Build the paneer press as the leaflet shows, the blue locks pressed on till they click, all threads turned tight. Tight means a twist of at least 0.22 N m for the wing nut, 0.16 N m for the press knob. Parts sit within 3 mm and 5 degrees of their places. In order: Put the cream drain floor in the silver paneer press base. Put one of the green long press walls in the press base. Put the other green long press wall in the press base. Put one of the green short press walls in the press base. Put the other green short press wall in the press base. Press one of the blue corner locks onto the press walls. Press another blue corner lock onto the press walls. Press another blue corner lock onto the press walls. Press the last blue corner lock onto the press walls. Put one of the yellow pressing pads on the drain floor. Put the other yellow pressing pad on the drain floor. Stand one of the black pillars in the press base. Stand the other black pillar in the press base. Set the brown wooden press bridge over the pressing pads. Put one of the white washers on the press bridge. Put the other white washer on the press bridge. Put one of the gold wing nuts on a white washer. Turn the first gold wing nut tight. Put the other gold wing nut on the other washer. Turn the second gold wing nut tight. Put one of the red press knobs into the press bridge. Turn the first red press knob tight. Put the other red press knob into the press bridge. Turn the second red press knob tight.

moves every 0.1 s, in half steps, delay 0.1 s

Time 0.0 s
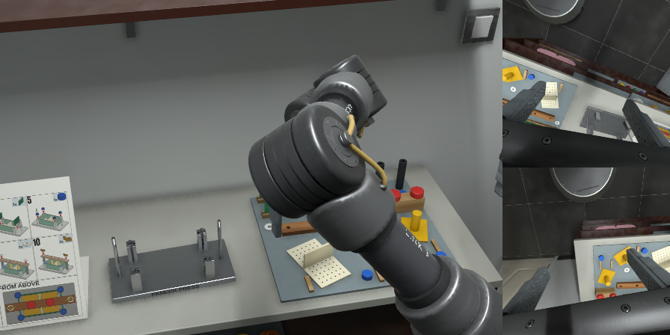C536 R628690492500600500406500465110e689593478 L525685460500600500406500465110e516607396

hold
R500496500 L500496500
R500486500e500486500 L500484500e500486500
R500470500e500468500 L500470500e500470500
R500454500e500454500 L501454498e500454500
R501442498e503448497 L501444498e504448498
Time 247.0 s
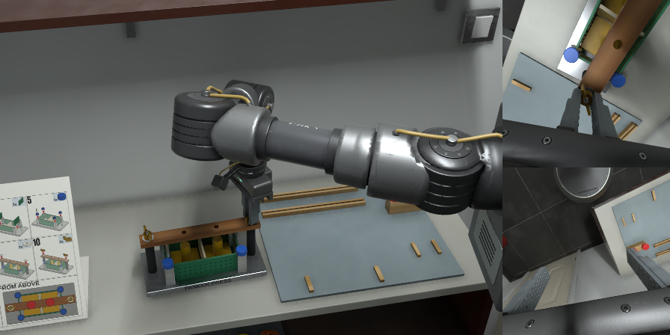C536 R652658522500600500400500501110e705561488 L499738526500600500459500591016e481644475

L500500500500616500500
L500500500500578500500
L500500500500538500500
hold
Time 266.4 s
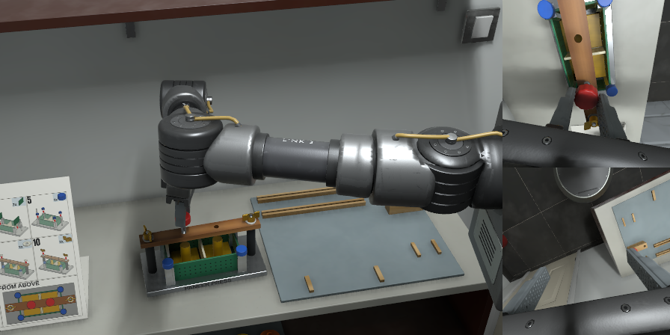C536 R652658522500600500400500501110e704561487 L463731517490600502485500401031e477645459

hold
L503506499499500489500
L504518499496500480500
L504530499496500482500
L504536499
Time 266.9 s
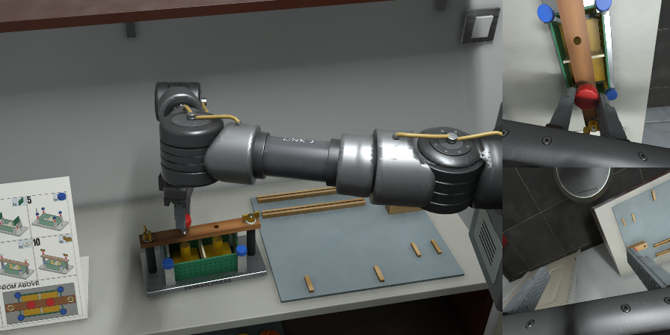C536 R652658521500600500400500501110e704561487 L463733517498600501485500401031e478646460

L504528499
L504518499500508500500
L504506501500546500500
Re500502500 L506504502500592500500e502494507
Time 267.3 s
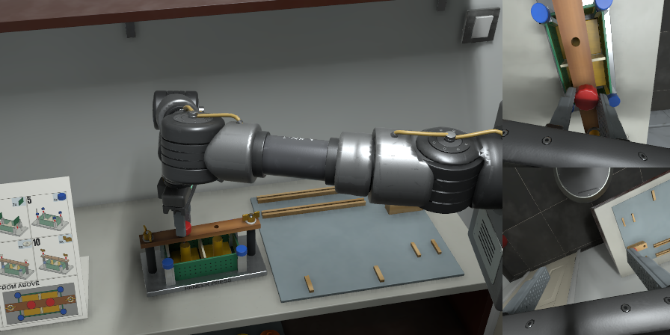C536 R652658522500600500400500501110e704561487 L463737517499600500482500402031e478646463

L507504505501622498500
L509504505499630497500
L509504505499630497500
L511504506498630499500
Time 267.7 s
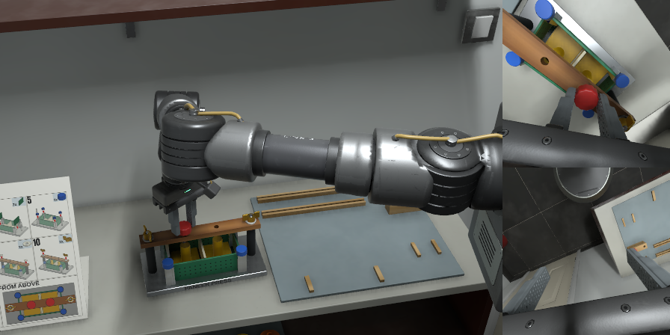C536 R652658521500600500400500501110e704561487 L463737517499600500419500441031e478646463

L513504505500632500500
L515504505500632500500
L518504504501632498500
L518504504499630497500
